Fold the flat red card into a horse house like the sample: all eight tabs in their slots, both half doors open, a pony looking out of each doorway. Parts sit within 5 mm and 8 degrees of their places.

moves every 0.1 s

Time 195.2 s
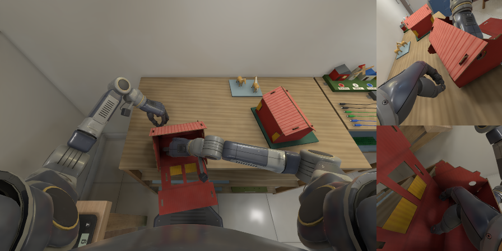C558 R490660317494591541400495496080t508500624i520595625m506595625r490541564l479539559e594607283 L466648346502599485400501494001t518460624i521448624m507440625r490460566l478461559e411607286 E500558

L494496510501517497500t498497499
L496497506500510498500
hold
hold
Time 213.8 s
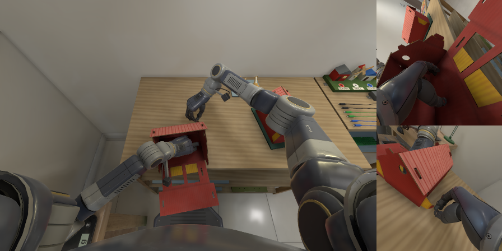C558 R511650355503599485405498468001t515541624i521552624m506561625r490540566l479539560e573585312 L496660319494591541403505475076t507493624i521401625m506404625r490460564l479461559e413622247 E500558

R509501499500506499500
R508500497500501500500
R507500495500497501500
R502501494500498500500i500496498e506498499
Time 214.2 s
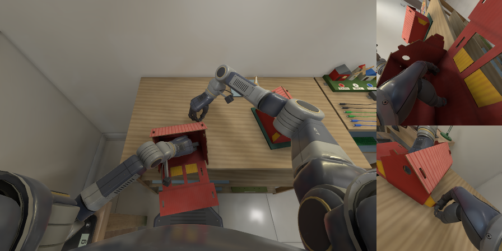C558 R514650354502599485404498471001t515541624i521552624m506561625r490540566l479539560e578586310 L496660319494591541403505475076t507493624i521401625m506404625r490460564l479461559e413622247 E500558

R497501493499501500500i500494497
R496501493499502499500i500492496
R495501494500502499500i499491495
R495501494500502500500i499491495
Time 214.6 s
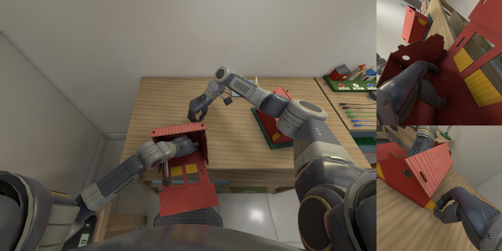C558 R513650352503599485403499474000t515540624i521549622m506561625r490540566l479539560e579586309 L496660319494591541403505475076t507493624i521401625m506404625r490460564l479461559e413622246 E500558

R494501494500503500500i499491496
R493501493500504499500i500493498
R492500492499505499500i500495499
R491501492499506499500i501498500
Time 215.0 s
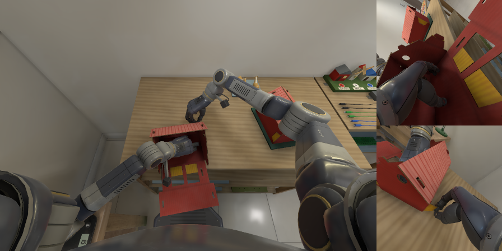C558 R510650350502599485402499481001t514538625i520547622m506561625r490540566l479539560e581587308 L496660318494591541403505475076t507494624i521401625m506404625r490460564l479461559e413622246 E500558

R491501492499507499500i501500500
R491501493500507499500i501502500
R492501495500506499500i500502500
R495501497500497500500i499501500
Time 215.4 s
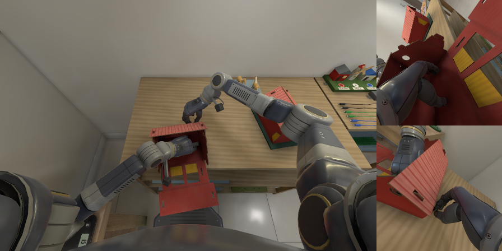C558 R506650348502599485400501491001t515540624i522550623m506561625r490540566l479539560e583588307 L496660319494591541403505475076t507494624i521401625m506404625r490460564l479461559e413622247 E500558

R498501498499487502500i498500499
R499501499499483502500
R499500500499483502500i500498499e484494508
R499500500500490502500i501498500
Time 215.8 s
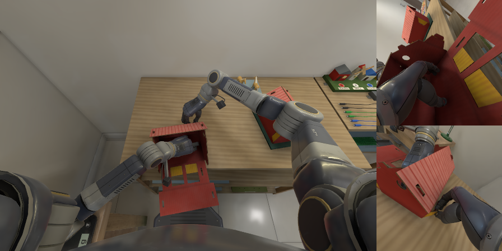C558 R506650347503599485405498469001t514540624i520552623m506561625r490540566l479539560e576587310 L496660319494591541403505475076t507494624i521401625m506404625r490460564l479461559e413622247 E500558

R500500500500496501500
R502501500500494501500t503505499
R505501500499489501500t505508497
R507500500499489501500t507509497i500497499
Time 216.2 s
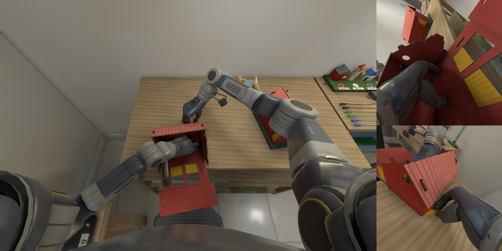C558 R507650347503599485409496458000t514543623i521552624m506561625r490540566l479539560e573586311 L496660319494591541403505475076t507494624i521401625m506404625r490460564l479461559e413622247 E500558

R509500501500491501500t508508497i499495498
R510500500500493501500t510506498i499492496
R509500499499495501500t511504499i499489495
R509500498499495500500t513502499i499487493
